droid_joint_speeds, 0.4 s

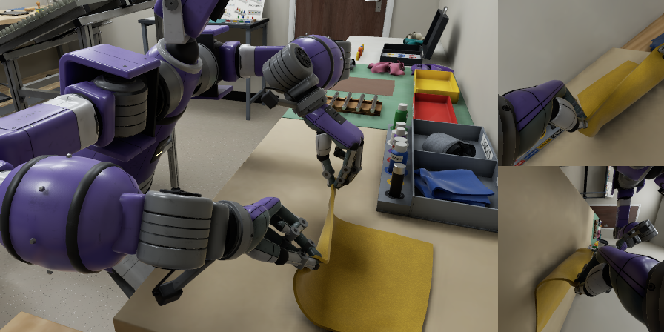R joints 114 97 -82 106 150 -56 -141, 474 -342 98, 78 27 -57, -33 94 0, 0, tips 14 41 125, 21 52 126, 6 49 126, -10 43 56. L joints 128 9 -82 110 56 -97 89, 478 -111 99, 5 -4 -100, -99 15 -5, 0, tips 15 -39 125, 18 -49 125, 7 -51 127, -10 -43 56. Torso joints 300. Base. Camera 544 -778 455, -30 84 -45, 94 33 0

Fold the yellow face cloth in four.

[-0.04, -0.20, 0.03, -0.16, -0.15, 0.05, 0.19, 1.00, 0.000, 0.000, 0.000, 0.000, 0.000, 0.000, 0.000, 0.000, 0.000, 0.000, 0.000, 0.000, -0.05, 0.00, -0.04, -0.32, 0.03, 0.22, -0.23, 1.00, 0.000, 0.000, 0.000, 0.000, 0.000, 0.000, 0.000, 0.000, 0.000, 0.000, 0.000, 0.000, 0.001, 0.000, 0.000, 0.000]
